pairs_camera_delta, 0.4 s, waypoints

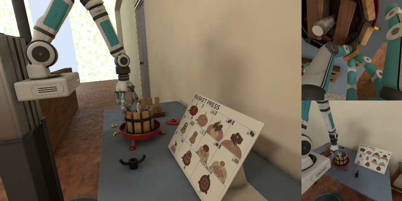R -133 33 1041, 8 97 25, -92 -3 40, 9, tips 0 -13 146, 89 -29 145, 7 10 146, -8 10 145, -97 -32 142. Base. Camera 470, -7 -96 -26

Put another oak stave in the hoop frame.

position x=+0 y=+8 z=+2 rotation rx=+0.1 ry=+0.1 rz=-0.2 grip=-9 thumb thumb_x=+0 thumb_y=+6 thumb_z=-3 index index_x=+0 index_y=+0 index_z=+0 middle middle_x=-1 middle_y=-5 middle_z=-2 ring ring_x=+1 ring_y=-4 ring_z=-2 little little_x=-1 little_y=+0 little_z=-1 | base forward=+0 left=+0 turn_left=+0.0
